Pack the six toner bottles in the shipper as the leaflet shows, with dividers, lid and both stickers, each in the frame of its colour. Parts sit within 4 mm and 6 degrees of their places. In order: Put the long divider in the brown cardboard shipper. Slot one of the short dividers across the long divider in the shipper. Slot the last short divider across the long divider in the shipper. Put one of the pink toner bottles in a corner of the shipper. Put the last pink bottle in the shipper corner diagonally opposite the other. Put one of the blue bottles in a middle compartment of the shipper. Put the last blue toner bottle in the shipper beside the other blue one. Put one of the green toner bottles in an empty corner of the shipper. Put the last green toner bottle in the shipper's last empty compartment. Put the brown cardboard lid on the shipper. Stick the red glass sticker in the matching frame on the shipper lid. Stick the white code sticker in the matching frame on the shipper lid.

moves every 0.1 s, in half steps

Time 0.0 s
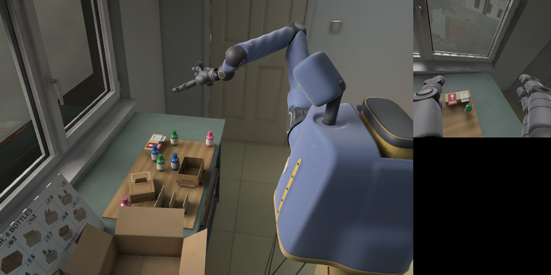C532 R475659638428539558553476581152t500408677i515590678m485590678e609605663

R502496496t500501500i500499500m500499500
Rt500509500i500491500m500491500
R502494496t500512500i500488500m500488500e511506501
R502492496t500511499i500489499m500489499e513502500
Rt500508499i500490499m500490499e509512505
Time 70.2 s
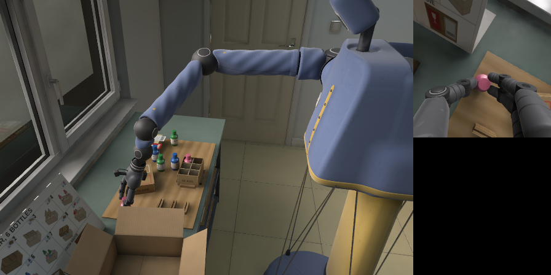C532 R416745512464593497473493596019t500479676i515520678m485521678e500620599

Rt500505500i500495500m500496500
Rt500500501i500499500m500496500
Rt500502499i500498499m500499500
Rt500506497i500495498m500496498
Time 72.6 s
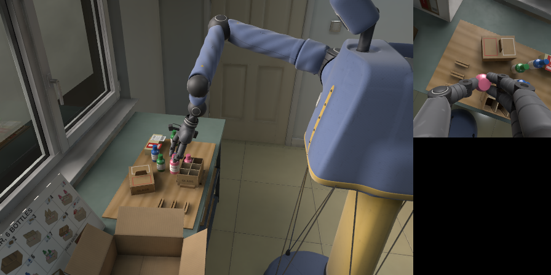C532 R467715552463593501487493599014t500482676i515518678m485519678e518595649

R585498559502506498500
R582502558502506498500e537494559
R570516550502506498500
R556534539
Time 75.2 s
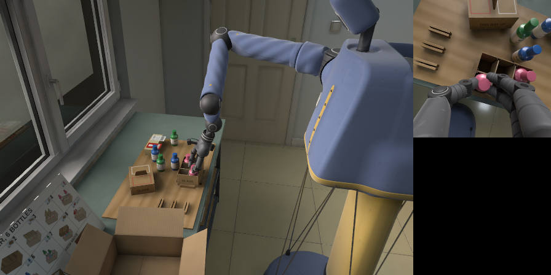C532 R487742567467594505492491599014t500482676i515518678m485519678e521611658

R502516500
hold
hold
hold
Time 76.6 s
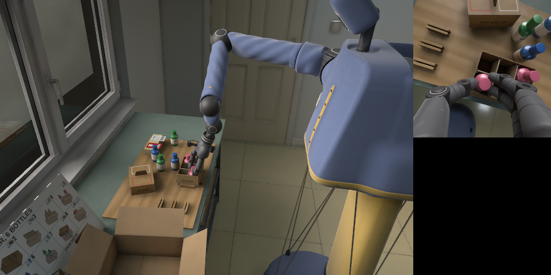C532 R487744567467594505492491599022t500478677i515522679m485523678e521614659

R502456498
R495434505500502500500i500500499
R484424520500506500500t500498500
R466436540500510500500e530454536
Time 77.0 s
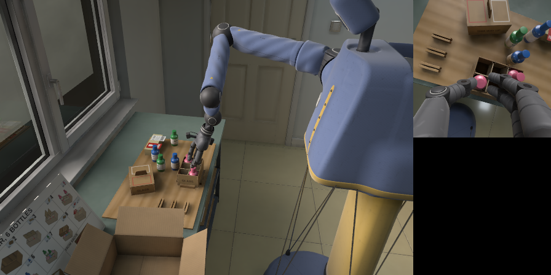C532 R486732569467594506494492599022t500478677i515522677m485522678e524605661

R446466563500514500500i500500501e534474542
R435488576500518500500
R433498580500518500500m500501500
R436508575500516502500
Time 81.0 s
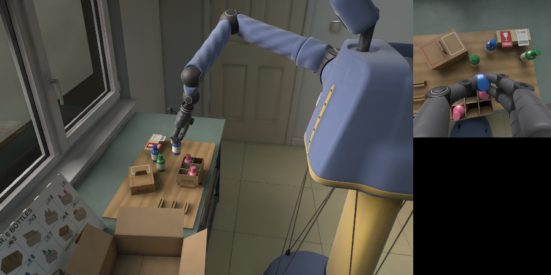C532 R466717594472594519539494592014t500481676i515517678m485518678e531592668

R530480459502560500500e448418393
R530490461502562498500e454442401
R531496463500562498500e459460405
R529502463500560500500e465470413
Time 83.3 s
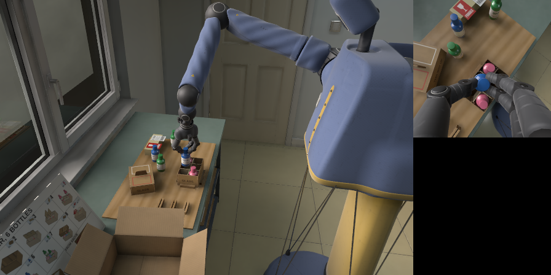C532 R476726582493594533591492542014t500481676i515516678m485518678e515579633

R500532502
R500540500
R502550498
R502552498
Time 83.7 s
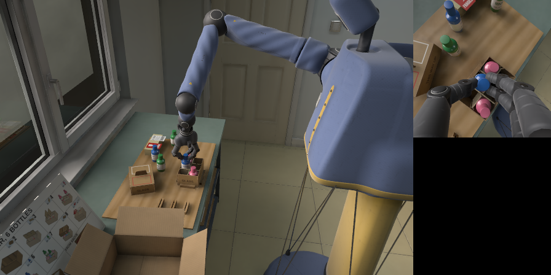C532 R476737583494595532591492542014t500481676i515516678m485518678e513586633

R502544498
R502534498
R503516497e495514497
Re497506497
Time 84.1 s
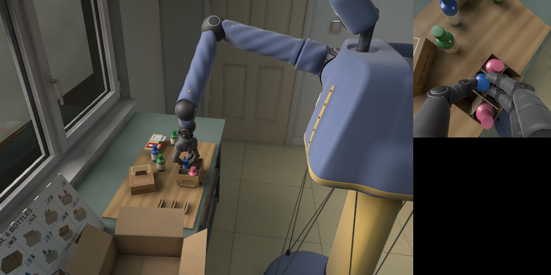C532 R476744583494595532591492542014t500481676i515516678m485518678e511592632

hold
R502496498
hold
hold
Rt500505498i500497499m500497499
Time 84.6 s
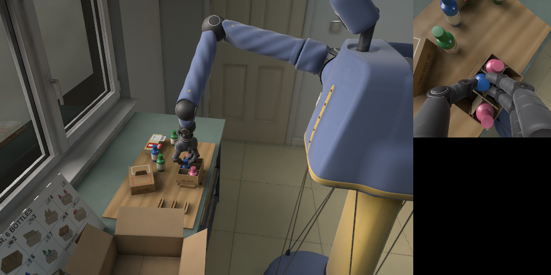C532 R476744583494595532591492542014t500481676i515516678m485518678e511592632

R502496498t500499500i500499500m500499500
Rt500498500i500502500m500502500
Rt500497500i500503500m500503500
Ri500503500m500503500
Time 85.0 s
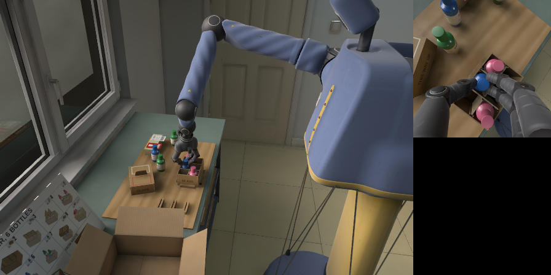C532 R476744583494595532591492542019t500478676i515518678m485520678e511592632

hold
R502498498
Ri500502500
R502484498t500499500
R502456498i500502500
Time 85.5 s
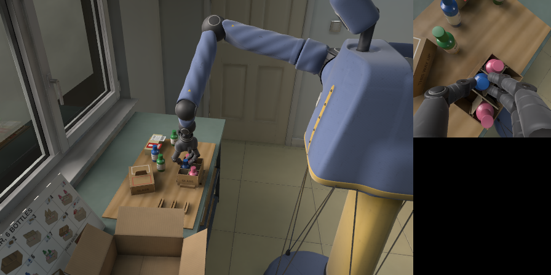C532 R476743583494595532591492542022t500477676i515521678m485522678e511591632

R493432506500494500500m500501500
R480424519500480500500e525442523
R455438538500464502500e530452536
R434466555502448502500e531502567
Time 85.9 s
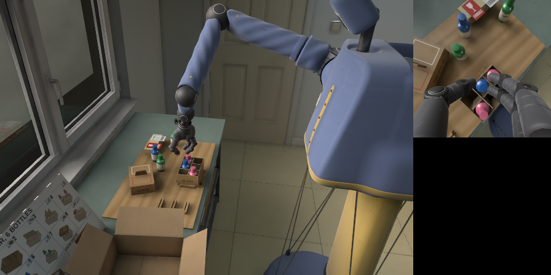C532 R472730586490595531586493551024t500476676i515522678m485522678e516580638

R424488566502440502500e534520583
R419498571503438503500
R419496569503436503500
R420496566503436503500
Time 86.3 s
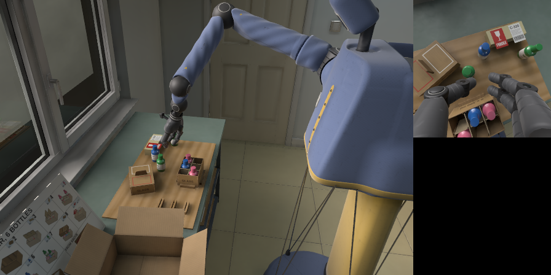C532 R452728602475594523550492586024t500476676i515522678m485523678e524581653

R423504562501444504500e535530568
R429518558501460504500e530572573
R441528550500476502500e522594565
R461532535500490502500e511588543
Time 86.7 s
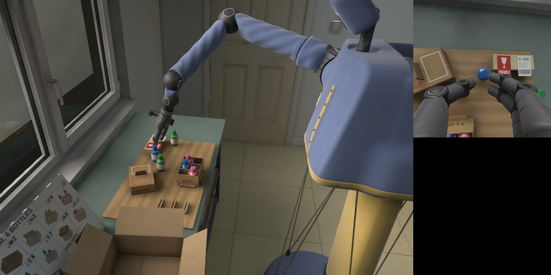C532 R437731615468594514520492598024t500476676i515522678m485523678e530593667

R477522517e507560525
R493508504
hold
hold
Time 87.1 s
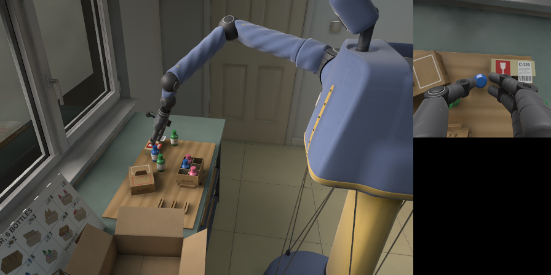C532 R433735617467593514520492598024t500476676i515522678m485523678e531599670

R502498498
hold
R500500498
hold
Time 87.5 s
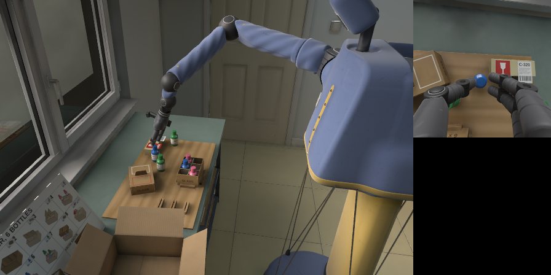C532 R433735617467593514520492598024t500476676i515522678m485523678e531600670

hold
hold
R499520496500498500500t500496500i500504500m500503500
R499542494
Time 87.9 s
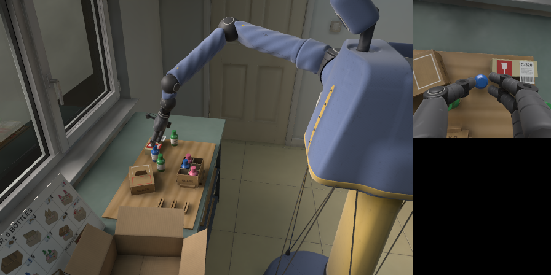C532 R433738617467593514519492598027t500474676i515524678m485524678e530601669

R499548496m500503500
R500536498
R502520498
hold
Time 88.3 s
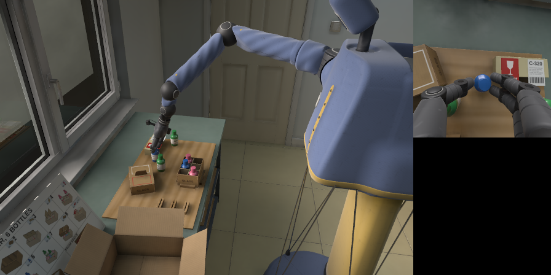C532 R432746617467593514519492598031t500472676i515526678m485526678e529606668

hold
hold
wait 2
R502496500
R504494499
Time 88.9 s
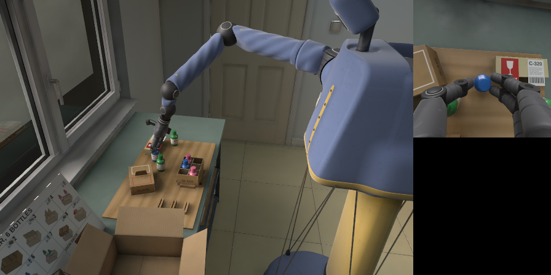C532 R433745617467593514519492598031t500472676i515526678m485526678e529606668

hold
R502496498
hold
hold
Rt500505500i500495500m500495500
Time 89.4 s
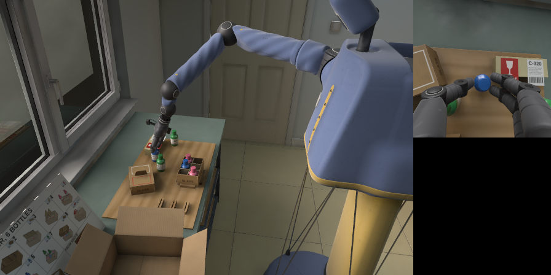C532 R433745617467593514519492598031t500472676i515526678m485526678e529606668

hold
Ri500495500m500495500
Rt500505500i500494500m500495500
Ri500495500m500495500
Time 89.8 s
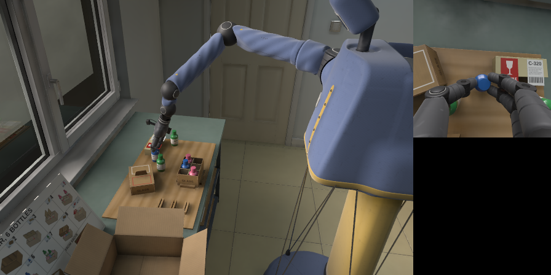C532 R433745617467593514519492598019t500479676i515520678m485520678e529606668

Rt500505500i500494500m500501500
Rt500499500i500494500m500501500
Rt500502499i500498499m500497499
Rt500506497i500495497m500493498
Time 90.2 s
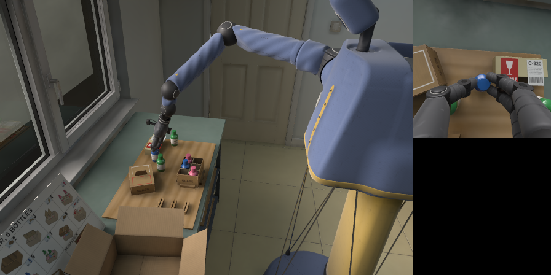C532 R433745617467593514519492598017t500479677i515517679m485521678e529606668

Rt500506498i500497498
R502484498t500507498i500496498
R502458498
R502430498m500494498
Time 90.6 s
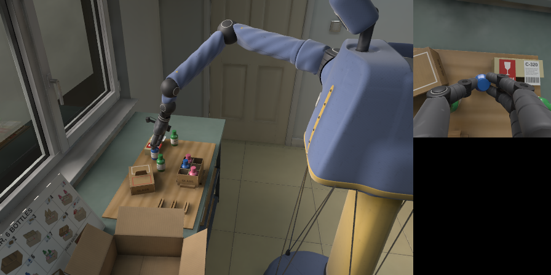C532 R433742617467593514519492598015t500480676i515517678m485519678e529604669

R503410497t500508497i500495498
R510400492500498500500t500509497i500494498m500493498e519446510
R527402482500494498500m500492498e521444510
R547420469500488498500e526454517
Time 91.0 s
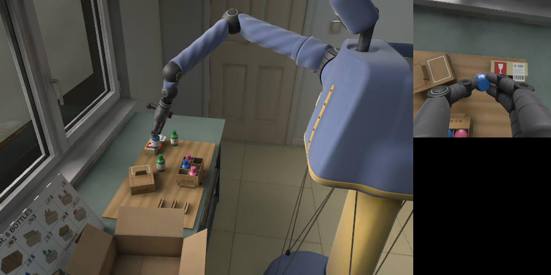C532 R435722615466593512517493598014t500481676i515517678m485519678e534592672

R566448457500482500500i500493498e527470521
R581474448500478500500e523484520
R586488444502478498500e518494519
R588496442500478498500e516498517
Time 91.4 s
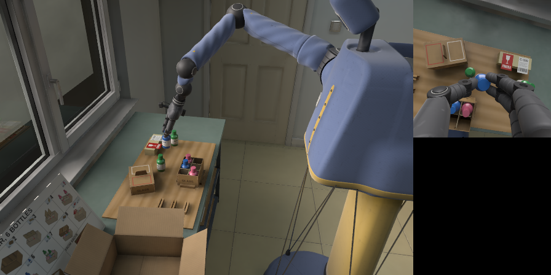C532 R454715604465593507500492600014t500481676i515516678m485519678e540586676

R588500442500476498500e516500517
R588498442500476500500e516496515
R590498442500476500500
R588496444500476498500
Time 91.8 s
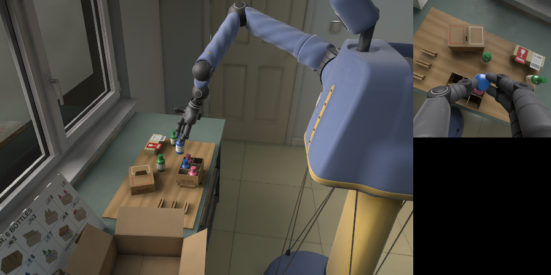C532 R473715591464593501482492598014t500481676i515516678m485519678e542585678

R588498444500476498500
R581508448500480498500e498508500
R566524455500482498500e491518496
R544536468500488498500e489528498
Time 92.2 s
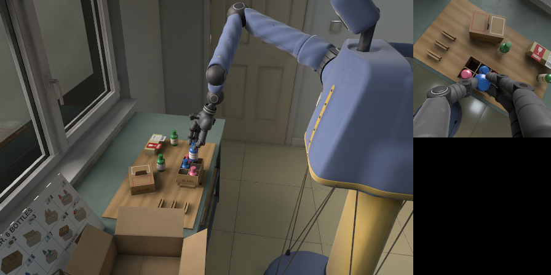C532 R489719581465593496468492594014t500481676i515516678m485519678e541586678

R519540486e493536504
R505532497e497530507
R502514500e501516506
hold
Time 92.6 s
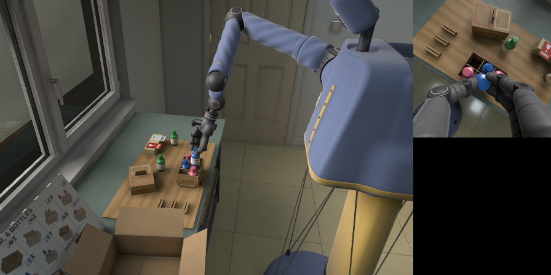C532 R490725581465594495467493594014t500481676i515516678m485519678e539591677

hold
hold
hold
hold
R500508498502498498500
